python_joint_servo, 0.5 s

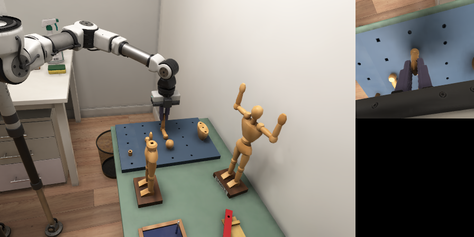R joints -69 88 99 102 93 82 47, 717 158 854, 0 0 -100, 99 16 0, 12. Torso joints 665. Base. Camera 600 -674 1457, 17 80 -58, 99 -13 11
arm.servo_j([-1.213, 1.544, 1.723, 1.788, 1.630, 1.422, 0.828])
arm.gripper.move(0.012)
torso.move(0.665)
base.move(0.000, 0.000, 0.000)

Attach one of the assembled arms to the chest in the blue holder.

arm.servo_j([-1.212, 1.550, 1.715, 1.787, 1.620, 1.429, 0.829])
arm.gripper.move(0.022)
